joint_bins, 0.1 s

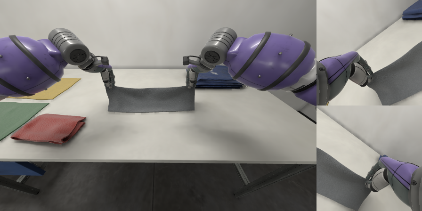R joints 125 41 -78 96 57 -77 56, 650 -148 918, 8 0 -100, 100 0 8, 2, tips 17 42 122, 21 59 125, 4 59 125, -12 54 122. L joints 121 50 -73 96 59 -74 45, 651 223 918, 8 0 -100, -100 0 -8, 2, tips 16 -42 122, 21 -58 125, 4 -59 125, -13 -54 122. Torso joints 277. Base. Head 0 40. Camera 209 0 1168, 76 0 -64, 0 -100 0

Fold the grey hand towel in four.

130 127 129 126 128 128 126 0 128 128 128 128 127 128 128 128 128 128 128 128 130 126 129 126 129 127 126 0 128 128 128 128 128 128 128 128 128 128 128 128 128 128 128 128 128 128
